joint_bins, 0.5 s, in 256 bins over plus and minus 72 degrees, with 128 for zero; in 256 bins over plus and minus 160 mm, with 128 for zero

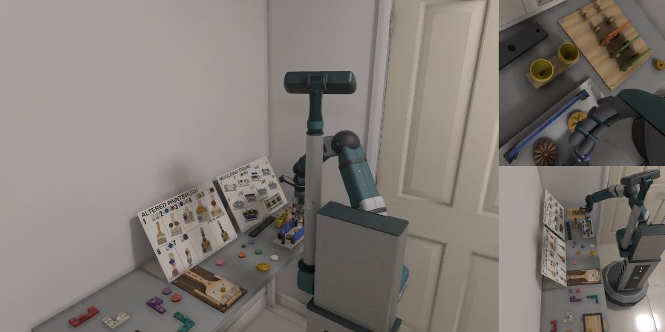R joints -60 27 101 51 50, 272 436 107, -59 -9 -80, 79 14 -60, 19, tips 15 30 124, 23 64 125, 6 64 125. Torso joints 614. Base. Camera -976 -302 870, 74 59 -33, 62 -79 -3

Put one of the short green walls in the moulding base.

124 117 143 95 69 48 128 128 128 128 128 128 128 128 128 128 128 128 128
